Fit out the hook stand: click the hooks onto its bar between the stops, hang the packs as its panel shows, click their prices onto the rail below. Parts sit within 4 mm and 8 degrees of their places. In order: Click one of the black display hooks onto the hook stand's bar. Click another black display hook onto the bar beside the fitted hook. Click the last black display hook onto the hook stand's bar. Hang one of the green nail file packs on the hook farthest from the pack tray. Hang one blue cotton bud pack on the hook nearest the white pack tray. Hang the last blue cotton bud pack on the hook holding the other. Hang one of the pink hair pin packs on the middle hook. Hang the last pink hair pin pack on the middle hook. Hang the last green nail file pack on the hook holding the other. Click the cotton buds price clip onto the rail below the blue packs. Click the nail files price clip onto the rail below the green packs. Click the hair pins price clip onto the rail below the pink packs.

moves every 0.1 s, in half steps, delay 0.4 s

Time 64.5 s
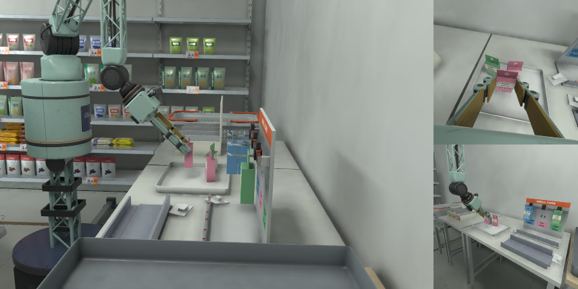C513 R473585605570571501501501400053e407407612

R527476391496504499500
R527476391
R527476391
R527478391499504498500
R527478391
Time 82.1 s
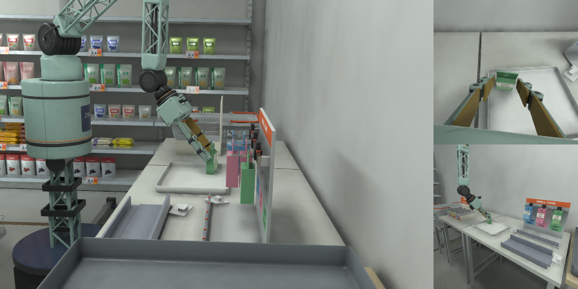C513 R494595624562577483473501404068e438412640

hold
hold
hold
hold
R501478496
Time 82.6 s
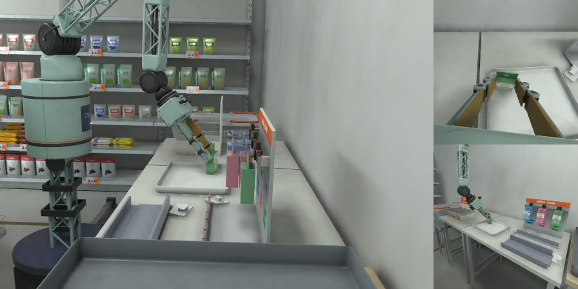C513 R494595624562577483473500404054e439413640

R499456487
R498448456500498500500
R497458422500494500500
R499470396
R497472389500494500500
R499476389500494500500
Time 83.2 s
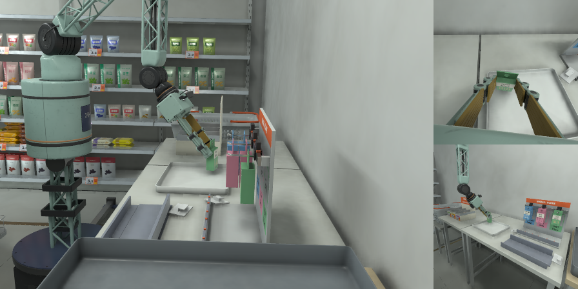C513 R493590622562576483473500404053e437409641

R499476389500494500500
R496476391500496500500
R498476391498496499500
R499476389499496498500
R498476391499496498500
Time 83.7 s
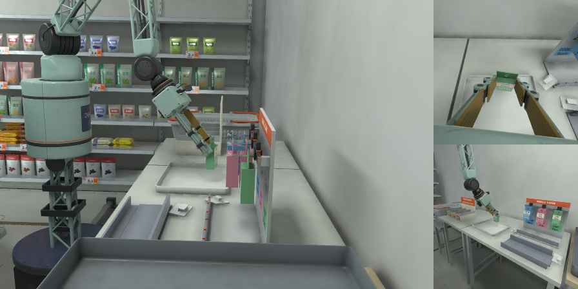C513 R493582596562577487478501402053e422403629

R498478391498496499500
R498476391498496499500
R498478391498496499500
R497476389497496497500
R500476392497496497500
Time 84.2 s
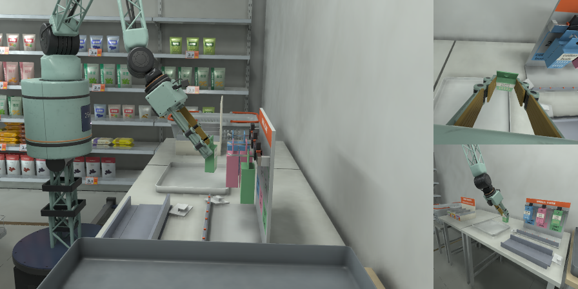C513 R493576567563577490483501401053e409404616

R500476392499496498500
R500478390
R499476389497496497500
R500478392497496497500
R500476390497496497500
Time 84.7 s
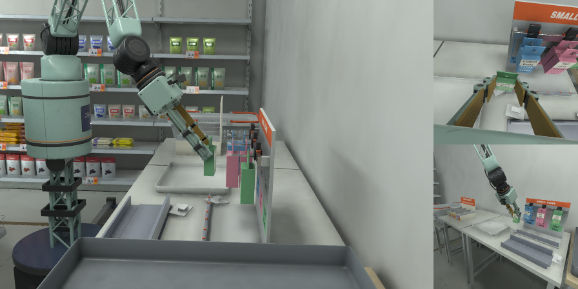C513 R492571539563577494488501401053e401410605

R500478390497498497500
R500476392497498497500
R501478396497498495500
R503480403495498494500
R503486424495498494500
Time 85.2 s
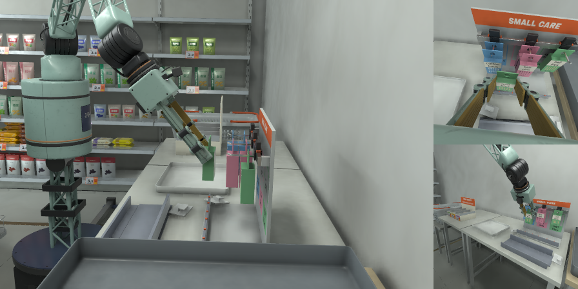C513 R492565510563578497493502400053e395423594

R505488447
R503494474497500497500
hold
hold
hold
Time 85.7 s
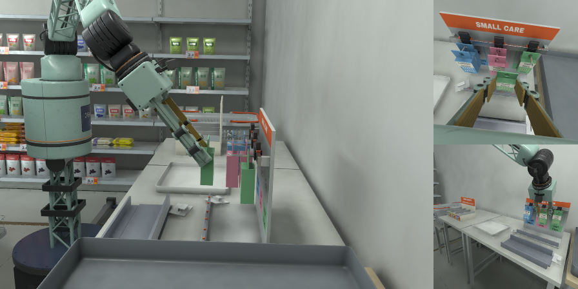C513 R491560486563578499497502400053e392442584

R502500501499502498500
hold
B500495500
B500484500
B500470500
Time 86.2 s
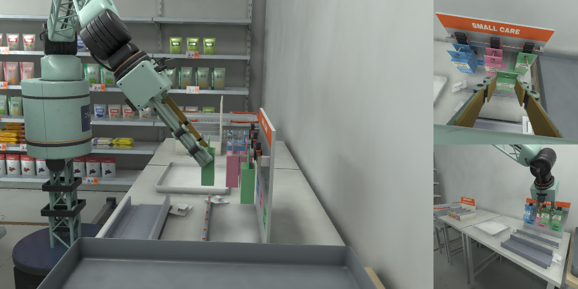C513 R491559484564577498497500400053e391445582

B500463500
B500466500
B500480500
hold
hold
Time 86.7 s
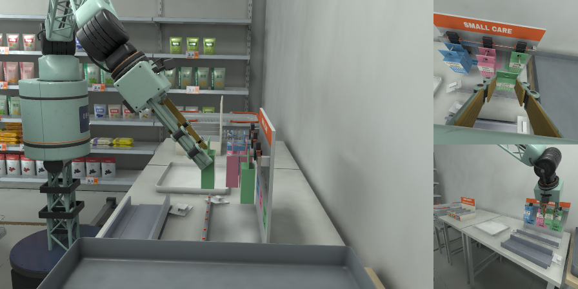C513 R491559476564577497496500400053e391444577

hold
hold
hold
R517504499
R532510499
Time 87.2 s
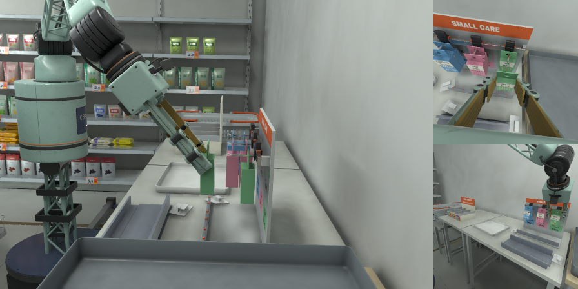C513 R491559469564577498497500400053e391445567

R540514499
R532510499
R518504497
hold
hold
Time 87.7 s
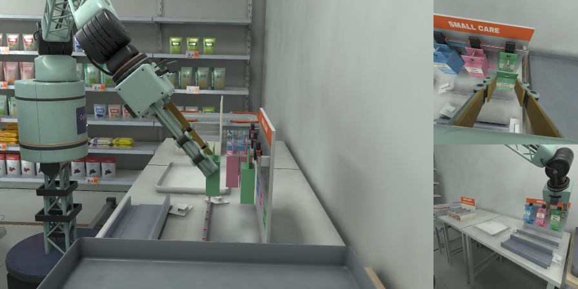C513 R496561469564577498497501400053e392447567

hold
hold
hold
hold
hold
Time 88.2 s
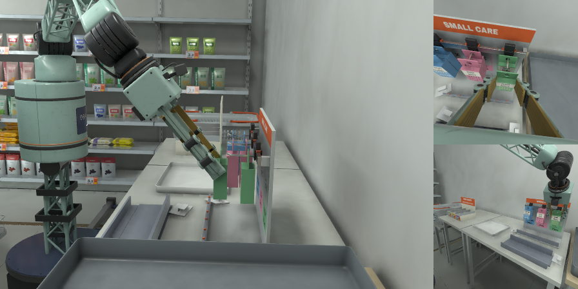C513 R499562468564577498497500400053e395451567

R501500502
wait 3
R514500502
R528502504499498502500
R534510504
R529512500
R516508496
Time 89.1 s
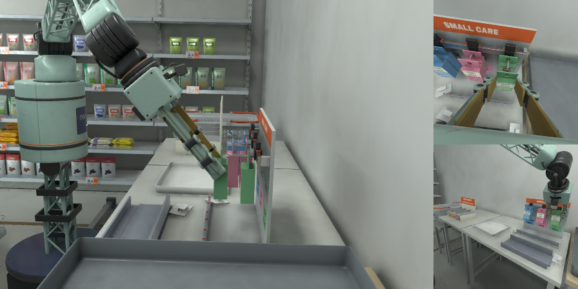C513 R499562469564577498496500400053e395451568

R507506498501500498514
hold
hold
hold
hold
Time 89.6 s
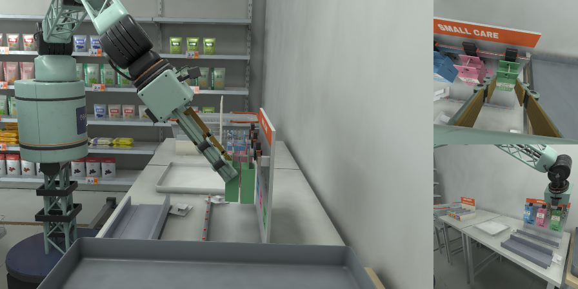C513 R505564469563578498497500400053e399457568

hold
R475494501
R450492507500500500484
R428494525498498499500
R430508548498492499500
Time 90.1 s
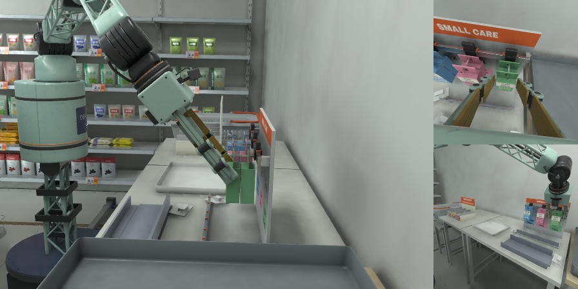C513 R505564469564577499498500400068e399458568

R458526580498486501500
R491538597496482501500
R512548610497478503500
R514546612497478503500
R512546610498478501500
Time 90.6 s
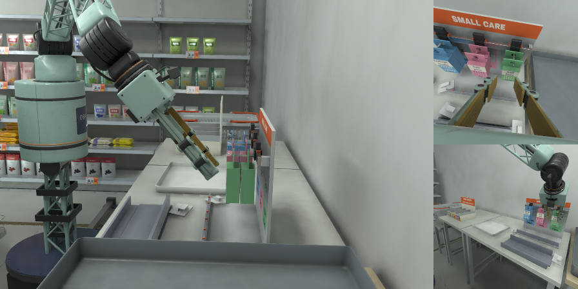C513 R493564474565576498499498400052e392443569

R512548610498478501500
R512548610496478501500
R514546610496478501500
R512546612498478499500
R511546607498478499500
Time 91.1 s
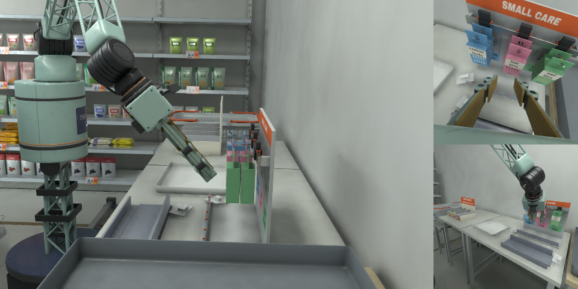C513 R493575501566575504515493401052e396432575

R511546605498478499500
R512542597498480501500
R509532577498484501500
R507522554500488500500
R502512528
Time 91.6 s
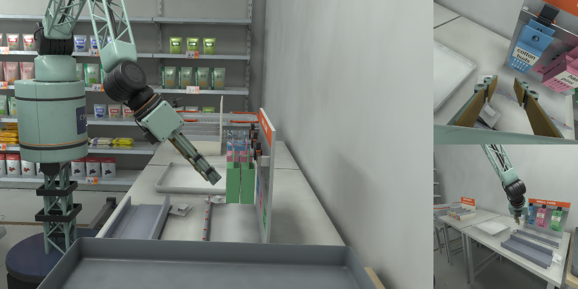C513 R496587529565575512532487406052e403430580

hold
hold
hold
R500500500
hold
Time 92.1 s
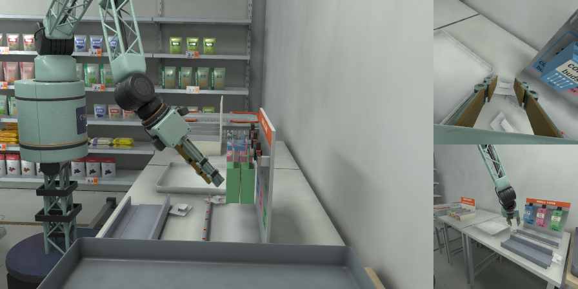C513 R497594546564575517542484410052e408430584

hold
R507516498
R516532494502498501500
R518542495
R516536496
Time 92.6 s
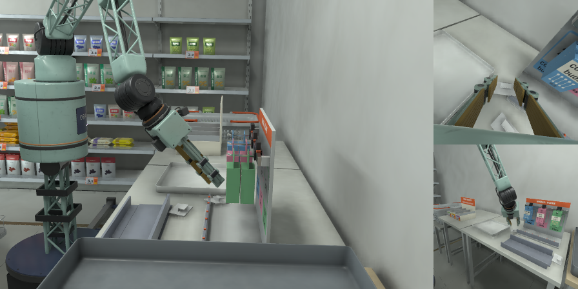C513 R497594546564575518542485411052e408431583

R511530499
R510528501
R506516500
hold
hold
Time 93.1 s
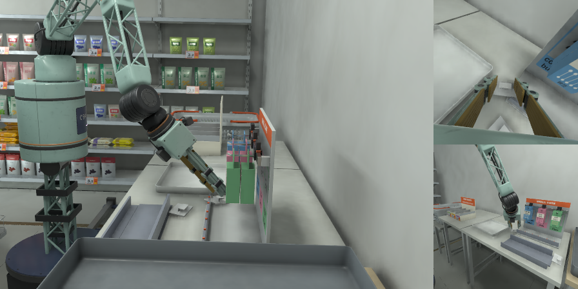C513 R501602546563575520544487411052e411438582

R500500500500500500483
hold
hold
hold
hold
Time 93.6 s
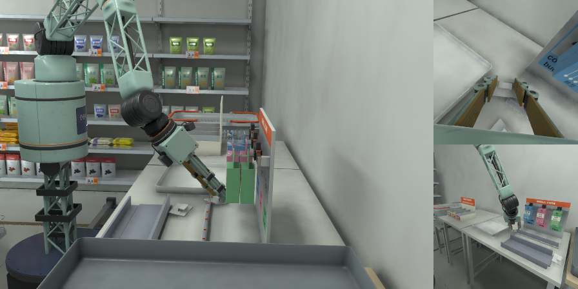C513 R502605546563575519543486411052e412442581

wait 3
R506482500
R510464501
R502448501500500500500
R487444501
R458458500
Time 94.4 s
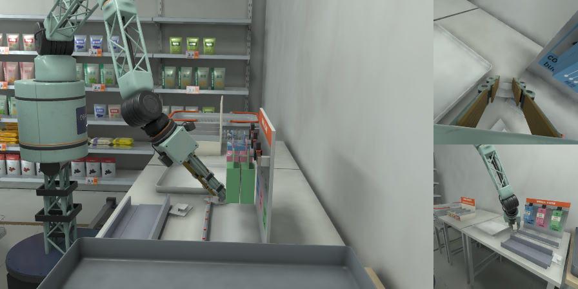C513 R502605546563575519543486411039e412442581

R432480503
R418494503
R418494502502500501500
R431494493501502511500
R446498486500506521500
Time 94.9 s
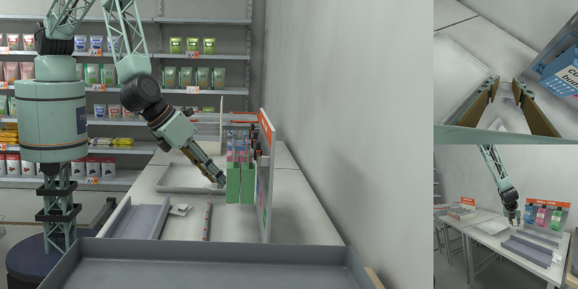C513 R500594546563575518543485411039e409431584

R457502477499510533500
R465500469498514537500
R470500466497514539500
R472502467495514538500
R472500467494514536500
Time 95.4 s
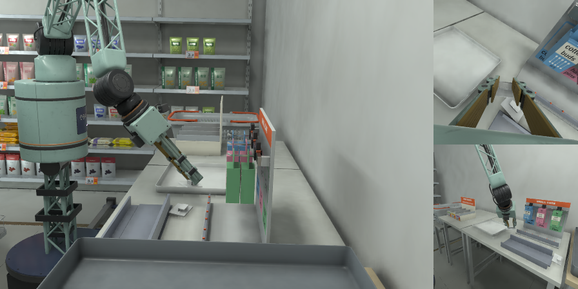C513 R481592544561578516541487409039e399424581

R473500469494514536500
R473500469494514536500
R471502469494514536500
R471502469494516536500
R470502466495516538500
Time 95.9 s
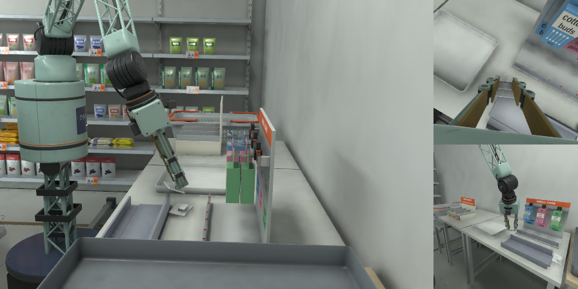C513 R472592537537592509532497405039e403419587

R468500466495516540500
R469500464493516540500
R467502463493516540500
R467502463493516540500
R468504466495514540500
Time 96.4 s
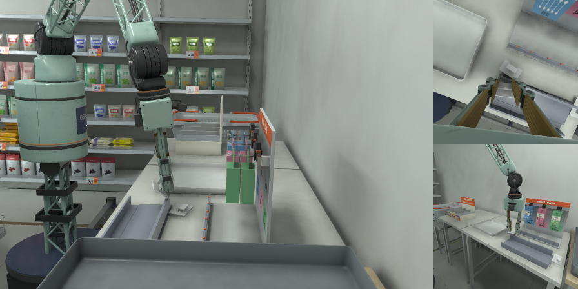C513 R464593529510599504519502402039e409421590

R471506471493514540500
R474510476494512534500
R476518483495508526500
R479526486496504513500
R481536493
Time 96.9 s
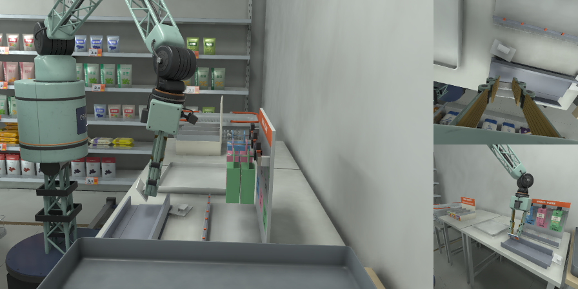C513 R456592520478598502504503400039e418434589

R484540497
R485542500
R488534499
R487526501
R492516500500500500521
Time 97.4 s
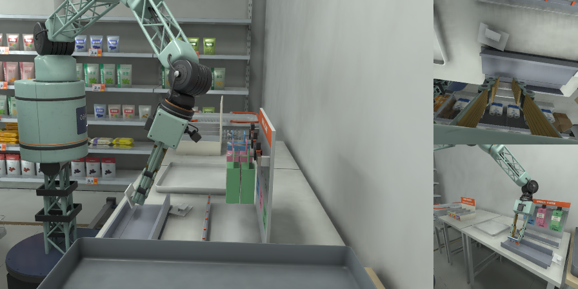C513 R450598516461592502497501400039e423448587

hold
hold
R500500500
hold
hold
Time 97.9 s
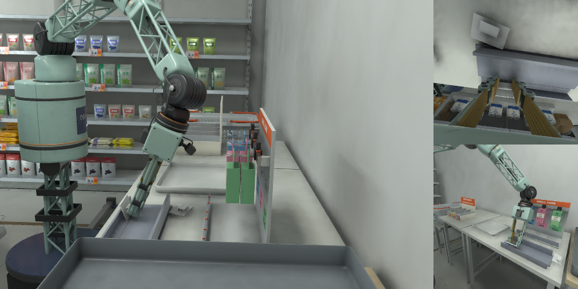C513 R447606516461592501497500400039e422452585

hold
hold
R496492501498500491532
R494484500500500479500
R489474501499500466500
R487472501500500456500
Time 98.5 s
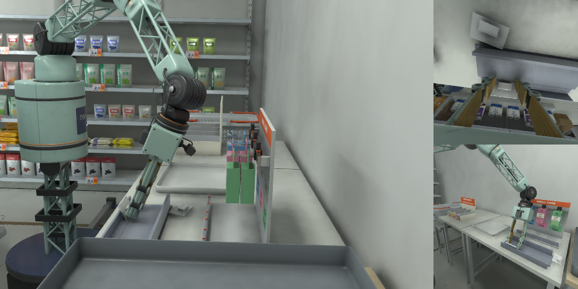C513 R447606515461592501497500400060e422452585

R485472502499500452500
R485472500500502450500
R488482499501502454500
R486484498501500461500
R488488499502500465500
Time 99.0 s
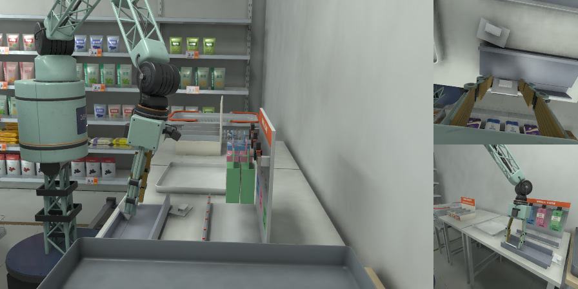C513 R445601516484599500498499400091e413436584

R490492499501500467500
R490496499501500469500
R490496499501500469500
R492496500503500470500
R492498500503500470500
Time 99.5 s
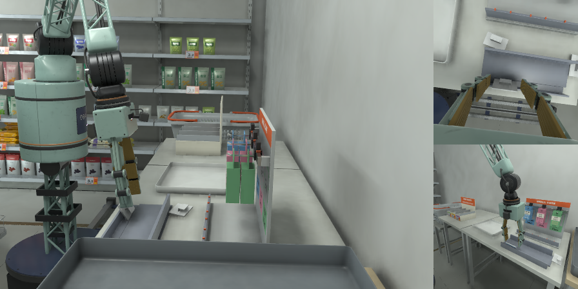C513 R442597516518598499497499400092e394420580

R492500500501500469500
R492502500500500465500
R490502499499500460500
R490502499500500456500
R488502499499500452500
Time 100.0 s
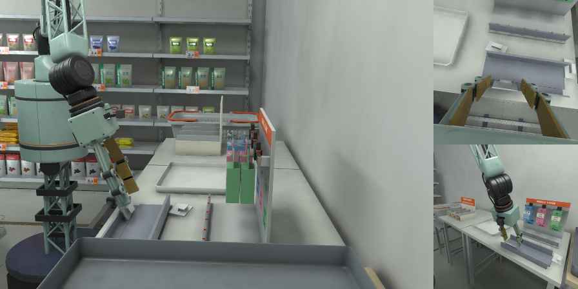C513 R439597516542591499497500400092e381419575

R488504497500500450500
R490504497498500449500
R492504498499500454500
R492502500498500462500
R494500498499500473500
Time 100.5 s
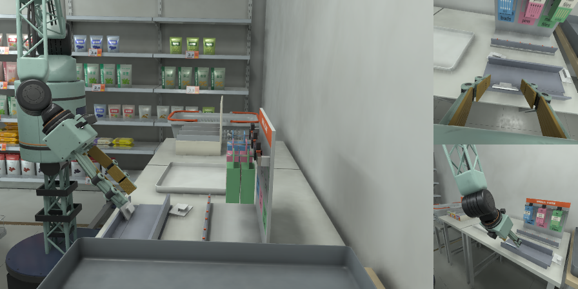C513 R437597516570572498497500400092e366427565

R498500499
hold
hold
hold
hold
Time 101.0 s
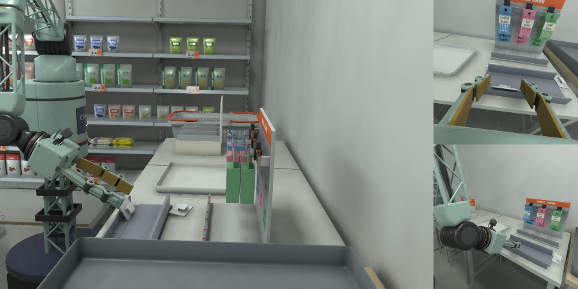C513 R435598516588548497497500400092e354444555

hold
R502508501500500492500
R502516501498500485500
R502520501499500481500
R501514502499500481500
R499510502
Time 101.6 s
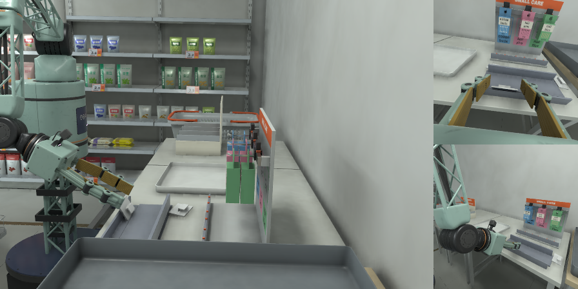C513 R435598516588547497497500400092e353446555

hold
hold
R501500498500500500480
hold
R500500500
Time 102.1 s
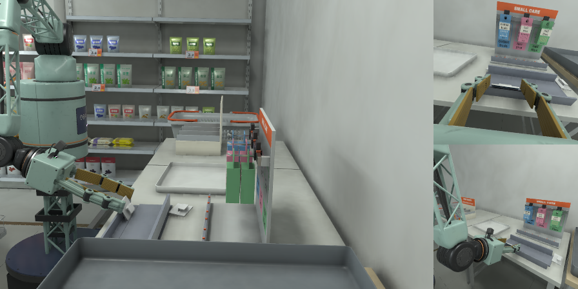C513 R435601516593536498497500400092e351458551

hold
hold
R500500500500500500493
hold
R500500500500500500504
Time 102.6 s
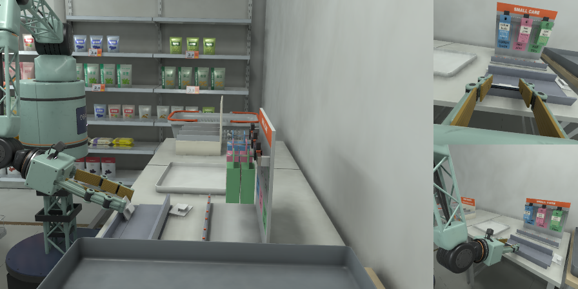C513 R435601516593535497497500400079e351458551

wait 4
R506484500499500502500
R517464499500500506500
R539448501501500519500
R560444501502500530500
R581452507501500534500
R590466511501500532500
R599482516500500529500
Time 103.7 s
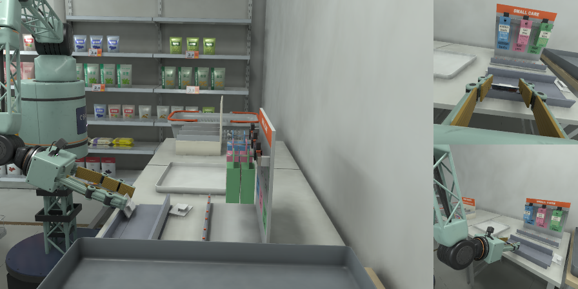C513 R437598516593536497497500400078e352454552

R605490520501500527500
R604494522501500527500
R602494521499502525500
R598496520499502525500
R593500518498502522500
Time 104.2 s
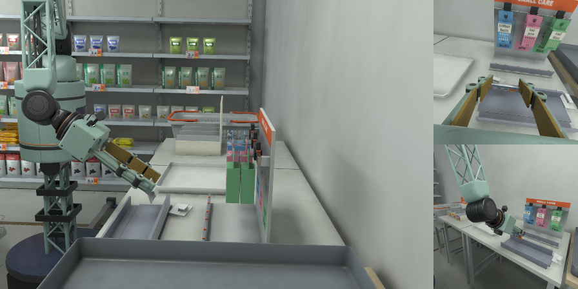C513 R457588518581558498498500400078e372431565

R576504511498502514500
R561506505498500506500
R546510501
R535514500
R521508500
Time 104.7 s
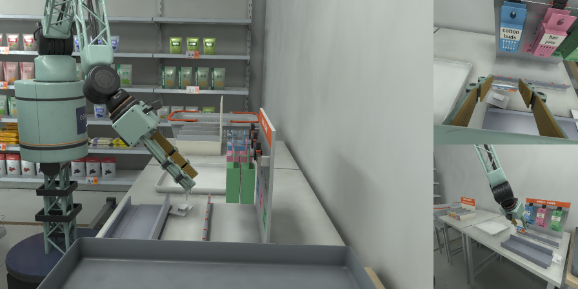C513 R483587523567575499498501400078e396424579

hold
hold
hold
hold
hold
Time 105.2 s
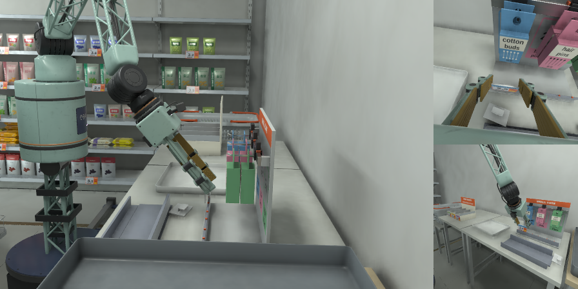C513 R494589524564577498498500400078e404427582

R500506500499500502500
R500512500
R500514500
R500512500
R502506499
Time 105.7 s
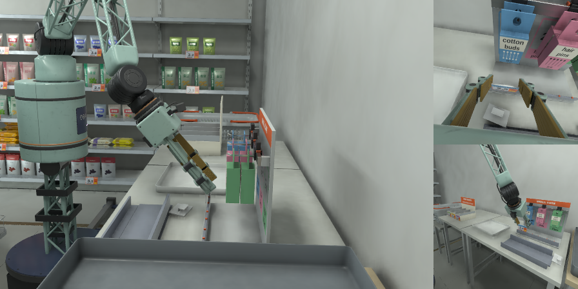C513 R494589524565576498497500400078e404427582

R506504500
R504508499
R500516500
R498522499
R498524499
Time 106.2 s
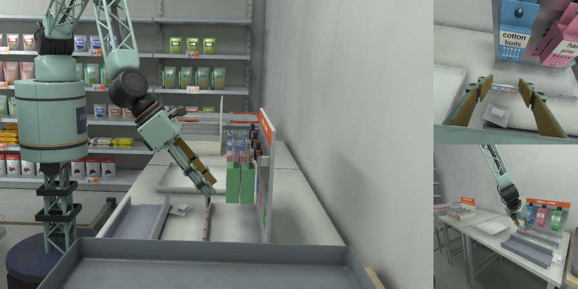C513 R495592524564577498498500400078e405430582

R498516499
hold
hold
hold
R502516501
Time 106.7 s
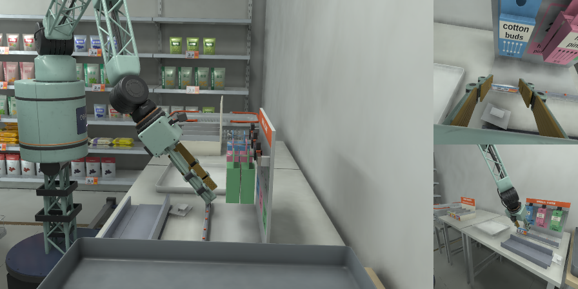C513 R495597524564577498498500400078e405433581

R504528501
R504530501
hold
hold
R501514502
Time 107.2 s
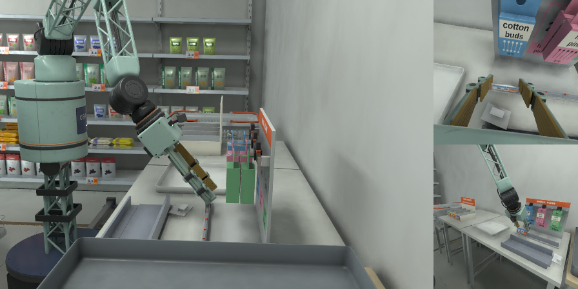C513 R495597524564576498498500400078e405433580

R499502502
R499498502
R499494502
hold
hold
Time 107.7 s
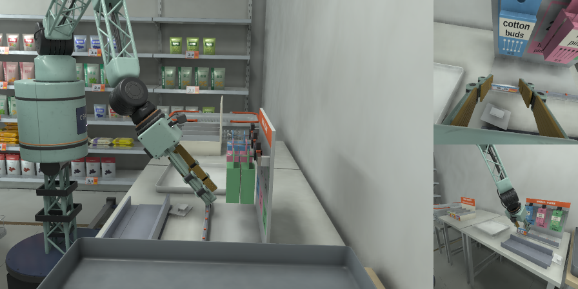C513 R495597524564577498497500400078e406434580

R499494502501500502512
hold
hold
hold
hold
hold
